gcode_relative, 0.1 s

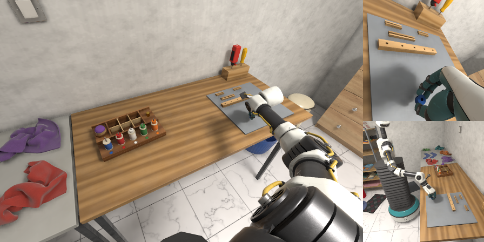R 380 -758 849, 0 0 -100, 61 -80 0, 14, tips 15 32 124, 24 60 126, 6 61 125, -10 42 57, -22 41 52. Base. Head -37 43. Camera 75 -57 1452, 56 -44 -70, -60 -80 2

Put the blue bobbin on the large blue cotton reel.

G91 G1 X7.6 Y20.5 Z5.4 A-0.1 B-0.1 C3.0 S0.4
